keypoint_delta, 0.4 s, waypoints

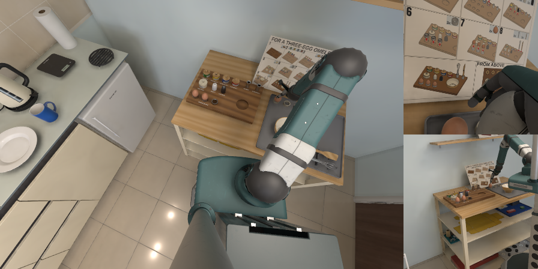R 504 775 600, -19 93 32, 86 0 51, 35, tips 15 12 124, 15 81 125, 6 44 74. Base. Camera 1727, 0 92 39, 100 0 0

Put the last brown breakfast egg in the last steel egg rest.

R507552508504501503496501499t500500500i500500500m500500500 B500500500
